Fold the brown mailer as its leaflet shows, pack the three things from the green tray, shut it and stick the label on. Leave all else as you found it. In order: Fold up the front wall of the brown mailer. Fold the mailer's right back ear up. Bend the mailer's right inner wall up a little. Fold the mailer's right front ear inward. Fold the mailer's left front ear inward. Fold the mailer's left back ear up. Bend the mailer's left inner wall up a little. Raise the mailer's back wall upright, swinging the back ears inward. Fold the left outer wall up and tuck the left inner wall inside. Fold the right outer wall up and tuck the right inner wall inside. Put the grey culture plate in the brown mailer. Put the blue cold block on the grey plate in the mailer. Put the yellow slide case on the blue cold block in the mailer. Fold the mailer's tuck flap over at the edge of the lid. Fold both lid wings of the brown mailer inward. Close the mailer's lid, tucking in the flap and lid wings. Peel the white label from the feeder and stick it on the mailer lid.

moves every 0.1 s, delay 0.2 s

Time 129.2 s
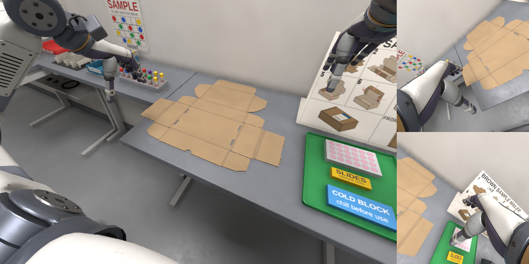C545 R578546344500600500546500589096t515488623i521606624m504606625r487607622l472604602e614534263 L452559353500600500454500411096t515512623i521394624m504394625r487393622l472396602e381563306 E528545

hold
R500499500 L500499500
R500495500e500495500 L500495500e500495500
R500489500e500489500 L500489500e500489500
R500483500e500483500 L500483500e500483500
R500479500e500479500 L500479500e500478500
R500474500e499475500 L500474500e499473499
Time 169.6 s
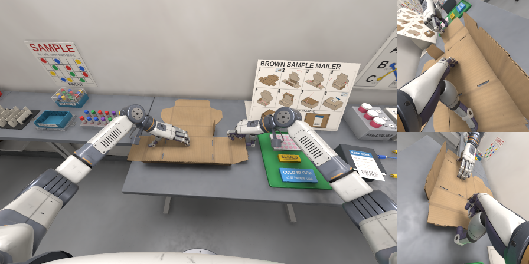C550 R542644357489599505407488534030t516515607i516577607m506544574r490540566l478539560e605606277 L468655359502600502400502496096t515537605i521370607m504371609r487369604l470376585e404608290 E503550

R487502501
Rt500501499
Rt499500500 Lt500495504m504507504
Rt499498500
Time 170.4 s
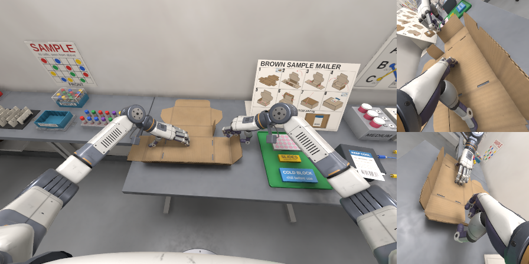C550 R538641357489599505407488534027t517519606i516577607m506544574r490540566l478539560e604606279 L468655359502600502400502496096t514537605i521370607m504371608r487369604l470376585e404608290 E503550

Rt499498500
Rt499498500
Rt499499500
Lm504505504
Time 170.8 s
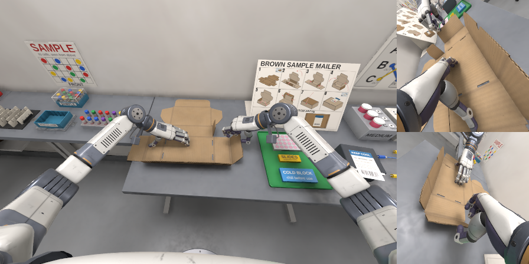C550 R538641357489599505407488534030t516516607i516577607m506544574r490540566l478539560e604606279 L468655359502600502400502496096t515537605i521370607m504371608r487369604l470376585e404608290 E503550

hold
Lt501496504
R497504500t500502499
R502494495500500503500 Lm504505504
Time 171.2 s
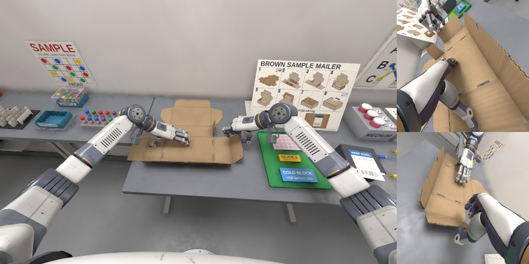C550 R538641357489599505407488534031t515514607i516577607m506544574r490540566l478539560e604606279 L468655359502600502400502496096t515537605i521370607m504370608r487369604l470376585e404608290 E503550

R507485485502501506500t501502499 Lm504504504
R508479468504502511500
R503482453506502515500t501500500
R493492447507502518500
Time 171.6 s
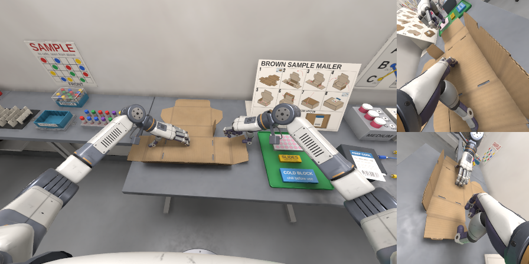C551 R540637352484599506408483534029t515517607i516577607m506544574r490540566l478539560e610607271 L468655359502600502400502496096t516537606i521370607m505370608r487369604l470376585e405608289 E503550

R484502449507502519500t500499500 Lt499495503m503504504
R474512456507502519500
R468520465507502519500 Lm502504504
R463524484507502519500
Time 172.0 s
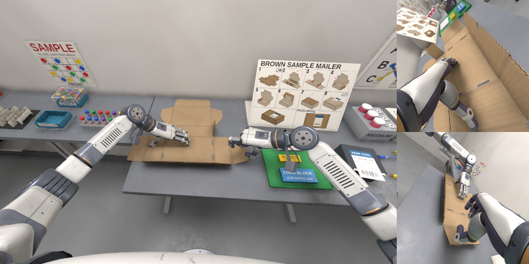C550 R536634333462591516415459534029t516516607i516577607m506544574r490540566l478539560e616611248 L468655359502600502400502496096t515537606i521370607m505370608r487369604l470376585e404608290 E503550

R465522503506501516500 Lt499496503
R478511522502496508500 Lt500497503
R491499532499490499500 Lm503504503
R494489536498486494500 Lt500497503
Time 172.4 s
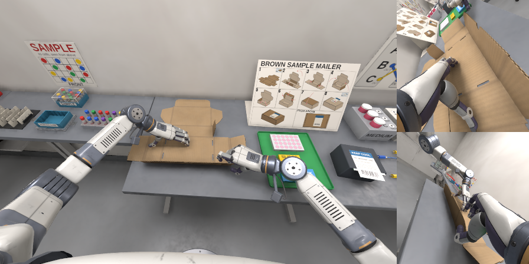C550 R521641328443578525428437531029t516516607i516577607m506544574r490540566l478539560e604622242 L468655359502600502400502496096t515536606i521370607m504370609r487369604l470376585e404608290 E503550

R486487533498485495500
R475488526499485497500 Lm502503503
R468492519500486499500
R464496507500486499500
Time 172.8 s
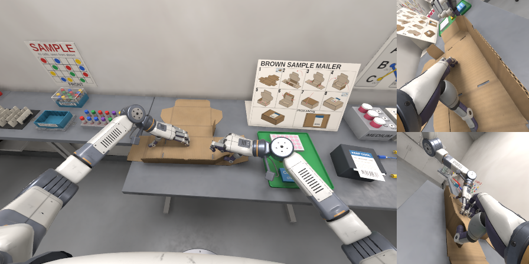C550 R517637340443581513421442518030t516516607i516577607m506544574r490540566l478539560e598620263 L468655359502600502400502496096t515537605i521370607m504370608r487369604l470376585e404608289 E503550

R464500497500487500500
R466504487500488500500t499501500
R472509482500489500500 Lm502502503
R480510481500491500500
